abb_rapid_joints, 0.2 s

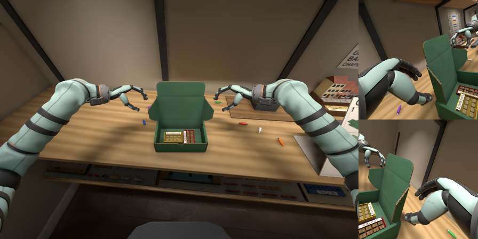R joints 44 57 -19 102 112 -60 23, 541 -164 1039, -2 63 -78, 82 46 35, 43, tips 12 11 104, 18 67 105, 3 67 105. L joints 45 54 -19 102 110 -61 24, 542 150 1038, -3 -63 -77, -81 47 -35, 42, tips 13 -12 104, 18 -67 105, 4 -67 105. Torso joints 238. Base. Head 0 39. Camera 148 0 1363, 68 0 -73, 0 -100 0
T_ROB_R: MoveAbsJ [43.7,56.8,-18.8,101.6,112.2,-60.0,22.8], vmax, fine, tool0;
T_ROB_R: g_MoveTo 42.8;
T_ROB_R: Set_thumb [12.4,11.5,104.3];
T_ROB_R: Set_index [17.7,66.6,104.9];
T_ROB_R: Set_middle [3.4,67.3,105.0];
T_ROB_L: MoveAbsJ [44.6,54.2,-18.8,101.5,110.3,-61.4,24.3], vmax, fine, tool0;
T_ROB_L: g_MoveTo 42.3;
T_ROB_L: Set_thumb [12.8,-11.8,104.4];
T_ROB_L: Set_index [17.6,-66.6,105.4];
T_ROB_L: Set_middle [3.6,-66.9,105.2];
Set_torso [237.6];
Set_base [0.0,0.0,0.0];
Set_head [-0.1,39.1];

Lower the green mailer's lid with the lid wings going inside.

T_ROB_R: MoveAbsJ [41.9,57.2,-18.9,101.6,111.0,-56.5,29.2], vmax, fine, tool0;
T_ROB_R: g_MoveTo 43.2;
T_ROB_R: Set_thumb [12.3,11.1,104.3];
T_ROB_R: Set_index [17.7,66.7,104.9];
T_ROB_R: Set_middle [3.5,67.4,104.9];
T_ROB_L: MoveAbsJ [43.5,54.8,-19.4,101.6,108.9,-58.4,31.7], vmax, fine, tool0;
T_ROB_L: g_MoveTo 42.4;
T_ROB_L: Set_thumb [13.1,-11.8,104.3];
T_ROB_L: Set_index [17.6,-66.8,105.5];
T_ROB_L: Set_middle [3.6,-67.0,105.2];
Set_base [0.0,0.1,0.0];
